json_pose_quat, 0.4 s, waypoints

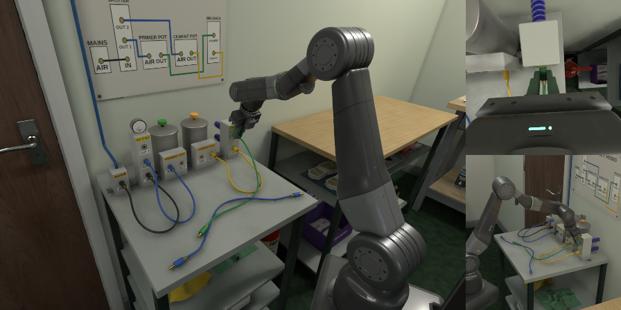R 594 -350 957, 37 -18 -91, -43 -90 0, 13. Camera 178 518 1398, 39 -78 -48, -88 -46 4
{"arm": {"position": [0.594, -0.350, 0.957], "rotation": [0.046, 0.953, -0.216, 0.207], "gripper": 0.013}}

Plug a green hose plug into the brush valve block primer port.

{"arm": {"position": [0.607, -0.356, 0.960], "rotation": [0.048, 0.951, -0.212, 0.220], "gripper": 0.000}}
